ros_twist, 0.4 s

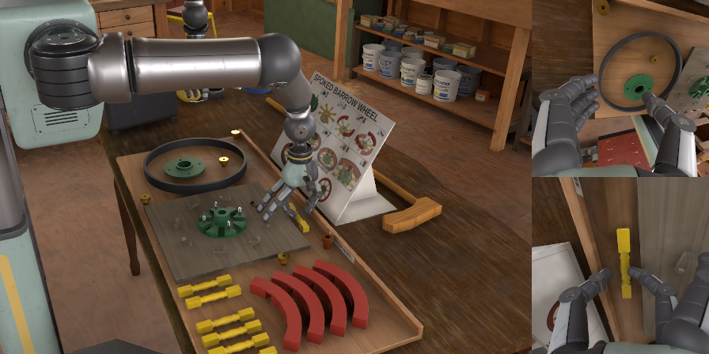R 577 -90 800, 2 -3 -100, -100 7 -2, 20, tips 0 -20 145, 23 102 129, 0 18 146, -23 102 129. L 476 410 957, -7 -23 -97, 6 -97 23, 64, tips 0 42 145, 23 -39 147, 0 -39 147, -23 -39 147. Base. Camera 20 -1168 1587, 34 80 -49, 92 -40 0

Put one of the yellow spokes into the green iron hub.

right_twist: {linear: {x: 0.000, y: -0.001, z: -0.007}, angular: {x: 0.00, y: 0.00, z: 0.00}}
right_gripper: {position: 0.021}
right_thumb: {thumb_x: 0.000, thumb_y: 0.000, thumb_z: 0.000}
right_index: {index_x: 0.000, index_y: 0.000, index_z: 0.000}
right_middle: {middle_x: 0.000, middle_y: 0.000, middle_z: 0.000}
right_ring: {ring_x: 0.000, ring_y: 0.000, ring_z: 0.000}
left_twist: {linear: {x: -0.001, y: 0.000, z: 0.001}, angular: {x: 0.00, y: 0.00, z: 0.00}}
left_gripper: {position: 0.064}
left_thumb: {thumb_x: 0.000, thumb_y: 0.000, thumb_z: 0.000}
left_index: {index_x: 0.000, index_y: 0.000, index_z: 0.000}
left_middle: {middle_x: 0.000, middle_y: 0.000, middle_z: 0.000}
left_ring: {ring_x: 0.000, ring_y: 0.000, ring_z: 0.000}
cmd_vel: {linear: {x: 0.000, y: 0.000}, angular: {z: 0.000}}
